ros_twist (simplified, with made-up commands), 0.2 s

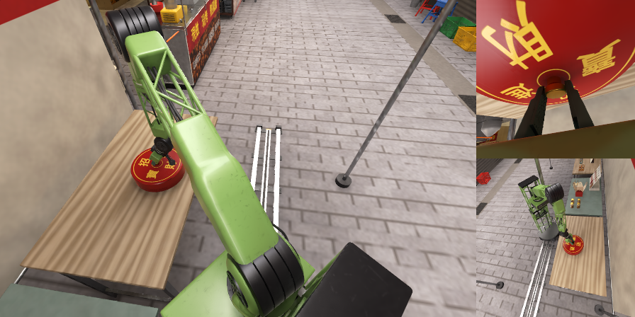R 854 -76 884, 47 23 -85, -43 90 1, 33. Base. Camera -3 141 1782, 48 -46 -75, -69 -72 0

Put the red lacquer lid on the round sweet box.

twist: {linear: {x: -0.002, y: 0.003, z: -0.004}, angular: {x: 0.00, y: 0.00, z: 0.00}}
gripper: {position: 0.056}
cmd_vel: {linear: {x: 0.000, y: 0.000}, angular: {z: 0.00}}
